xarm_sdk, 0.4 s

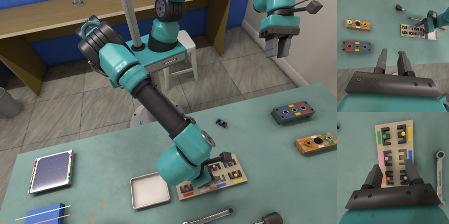R 812 -62 54, 8 55 -83, 99 -14 0, 57. L 662 267 290, 62 -39 -68, -38 -91 17, 28. Camera 953 -221 663, -56 20 -80, 45 89 -9
right.set_servo_cartesian([812.3, -61.8, 53.8, -179.8, -33.9, 81.6])
right.set_gripper_position(517)
left.set_servo_cartesian([661.5, 267.0, 289.8, 165.7, -45.5, -12.6])
left.set_gripper_position(252)

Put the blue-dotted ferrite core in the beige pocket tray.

right.set_servo_cartesian([748.8, 14.0, 60.3, -179.9, -33.4, 95.5])
right.set_gripper_position(523)
left.set_servo_cartesian([661.5, 267.1, 289.9, 165.7, -45.5, -12.6])
